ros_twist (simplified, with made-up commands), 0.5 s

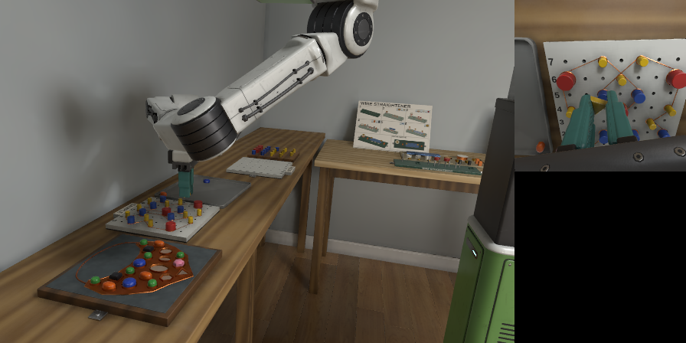R 705 -48 78, 1 0 -100, -14 99 0, 19. Base. Camera 279 904 431, 22 -94 -27, -97 -25 5

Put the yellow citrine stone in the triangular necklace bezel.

twist: {linear: {x: -0.090, y: 0.214, z: -0.001}, angular: {x: 0.01, y: -0.01, z: -0.47}}
gripper: {position: 0.000}
cmd_vel: {linear: {x: 0.000, y: 0.000}, angular: {z: 0.000}}
